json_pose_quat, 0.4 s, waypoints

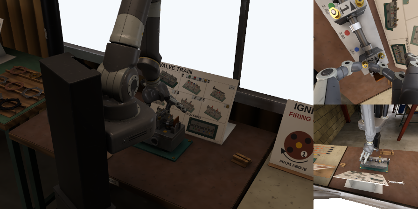R 372 172 157, 17 -2 -99, 98 -14 17, 15, tips 0 -21 158, 30 111 167, 0 17 160, -30 110 168. Base. Camera -540 -968 1078, 53 68 -51, 79 -62 0
{"arm": {"position": [0.372, 0.172, 0.157], "rotation": [0.064, 0.753, 0.652, 0.057], "gripper": 0.015, "thumb": [0.000, -0.021, 0.158], "index": [0.030, 0.111, 0.167], "middle": [0.000, 0.017, 0.160], "ring": [-0.030, 0.110, 0.168]}, "base": [0.000, 0.000, 0.000]}

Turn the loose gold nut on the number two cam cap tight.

{"arm": {"position": [0.371, 0.172, 0.158], "rotation": [0.040, 0.472, 0.877, 0.076], "index": [0.030, 0.124, 0.158], "ring": [-0.030, 0.124, 0.158]}}
